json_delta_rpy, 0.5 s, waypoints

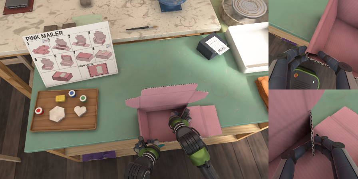R 600 -86 891, 56 -41 -72, -60 -80 -1, 0, tips 0 -6 144, 12 7 145, -12 7 145. L 480 119 903, 52 6 -85, 30 -95 11, 23, tips 0 20 145, 12 -24 146, -12 -17 145. Base. Camera 317 165 1828, 44 -3 -90, -12 -99 -3

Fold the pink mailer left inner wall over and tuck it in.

{"right": {"position": {"x": -2.7, "y": -1.9, "z": -20.6}, "rotation": {"roll": 0.6, "pitch": 1.9, "yaw": -0.2}, "thumb": {"thumb_x": 0.0, "thumb_y": 28.7, "thumb_z": -18.3}, "index": {"index_x": 0.0, "index_y": -22.3, "index_z": -11.5}, "middle": {"middle_x": 0.0, "middle_y": -23.9, "middle_z": -12.1}}, "left": {"position": {"x": 62.3, "y": 1.0, "z": -4.9}, "rotation": {"roll": 11.6, "pitch": -8.2, "yaw": -14.2}, "grip": 0.06, "thumb": {"thumb_x": 0.0, "thumb_y": -12.8, "thumb_z": -3.8}, "index": {"index_x": 0.0, "index_y": 8.0, "index_z": -1.6}, "middle": {"middle_x": 0.0, "middle_y": 7.0, "middle_z": -2.2}}, "base": {"forward": -0.2, "left": -0.1, "turn_left": 0.0}}
